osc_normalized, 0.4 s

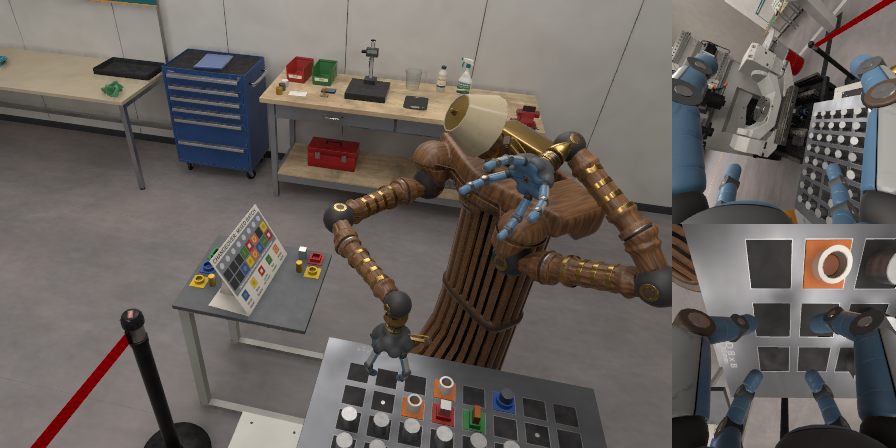R 533 260 1015, -1 -1 -100, 99 11 -1, 94, tips 0 -57 179, 56 0 179, 0 57 179, -57 0 179. L 336 339 1656, 95 16 -28, 10 -97 -22, 195, tips 0 110 179, 110 0 179, 0 -110 179, -110 0 179. Base. Camera 1164 1062 2346, -37 -71 -61, -90 44 3

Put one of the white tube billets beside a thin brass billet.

[-0.177, 0.543, -0.063, 0.000, 0.000, 0.000, 0.04, 0.000, 0.000, 0.000, 0.000, 0.000, 0.000, 0.000, 0.000, 0.000, 0.000, 0.000, 0.000, 0.000, 0.000, 0.000, 0.000, 0.000, 0.000, -1.00, 0.000, 0.000, 0.000, 0.000, 0.000, 0.000, 0.000, 0.000, 0.000, 0.000, 0.000, 0.000, 0.000, 0.000, 0.000]
